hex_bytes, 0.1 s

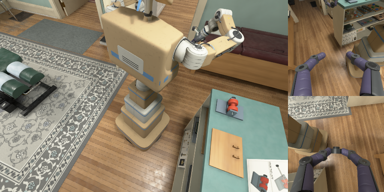R 368 660 945, -43 87 26, 52 0 86, 19, tips 0 -18 145, 0 18 146. L 114 659 1167, 60 57 -56, -69 1 -73, 51, tips 0 34 146, 0 -34 147. Base. Camera 1656, 2 82 57, 100 -2 0

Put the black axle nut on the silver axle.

800800800800800800F718008008008008008008008008008008008009928008008008008008007DF7C77A1
